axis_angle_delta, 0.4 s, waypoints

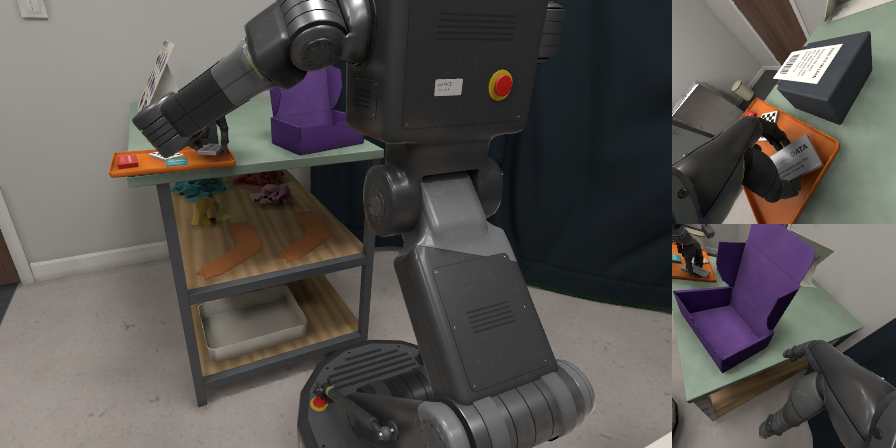R 556 -211 973, -14 15 -98, 76 65 0, 96, tips 15 -12 123, 24 104 125, 6 107 125, -10 40 66, -21 39 59. L 491 353 850, 0 0 -100, -43 -90 0, 49, tips 15 -12 124, 24 -76 126, 6 -77 125, -10 -40 66, -21 -39 59. Base. Camera -611 444 1148, 83 -35 -44, -38 -93 2

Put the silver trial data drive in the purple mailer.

right position: -0.1 0.0 0.1; rotation: 0.54 -0.84 0.03 0.1; thumb: 0.0 0.1 0.0; index: 0.0 0.1 -0.1; ring: 0.0 0.0 0.0; little: 0.0 0.0 0.0
left position: 0.0 0.0 3.9; rotation: -0.13 -0.98 0.16 0.1; gripper: 3.2; thumb: 0.2 -3.4 -0.7; index: -0.1 1.7 -0.3; middle: 0.0 1.5 -0.4; ring: 0.0 0.0 -0.3; little: 0.0 -0.1 -0.2
base: 0.0 0.0 0.0
